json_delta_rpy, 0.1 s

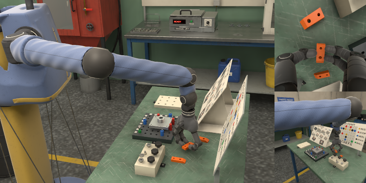R 872 -321 22, -1 1 -100, -72 70 1, 20, tips 0 -21 157, 15 21 159, -15 22 159. Base. Camera 871 -1678 945, -15 90 -42, 99 14 -6

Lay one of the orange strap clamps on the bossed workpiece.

{"arm": {"position": {"x": -1.8, "y": 2.1, "z": 17.1}, "rotation": {"roll": 0.0, "pitch": 0.0, "yaw": 1.5}, "grip": 0.03}}
